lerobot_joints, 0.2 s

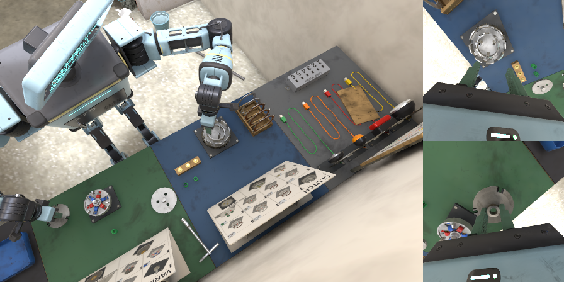R joints 96 85 -74 135 -95 88 -85, 342 -368 87, 0 -1 -100, -71 -70 1, 26. L joints 123 65 -85 116 -84 98 -89, 448 325 182, 1 1 -100, 64 -77 0, 58. Torso joints 394. Base. Camera 787 72 1053, -30 22 -93, 62 79 -1
{"right_j1.pos": 95.8, "right_j2.pos": 85.2, "right_j3.pos": -73.6, "right_j4.pos": 135.2, "right_j5.pos": -95.4, "right_j6.pos": 87.8, "right_j7.pos": -84.9, "right_grip.pos": 24, "left_j1.pos": 123.4, "left_j2.pos": 65.0, "left_j3.pos": -85.0, "left_j4.pos": 115.7, "left_j5.pos": -84.2, "left_j6.pos": 98.2, "left_j7.pos": -89.3, "left_grip.pos": 53, "t1.pos": 394.0, "forward.pos": 0.0, "left.pos": 0.0, "turn_left.pos": 0.0}

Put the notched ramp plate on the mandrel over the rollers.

{"right_j1.pos": 100.9, "right_j2.pos": 83.1, "right_j3.pos": -67.9, "right_j4.pos": 135.8, "right_j5.pos": -87.7, "right_j6.pos": 95.1, "right_j7.pos": -82.4, "right_grip.pos": 0, "left_j1.pos": 123.4, "left_j2.pos": 65.0, "left_j3.pos": -85.0, "left_j4.pos": 115.7, "left_j5.pos": -84.2, "left_j6.pos": 98.1, "left_j7.pos": -89.4, "left_grip.pos": 53, "t1.pos": 394.1, "forward.pos": 0.0, "left.pos": 0.2, "turn_left.pos": 0.0}
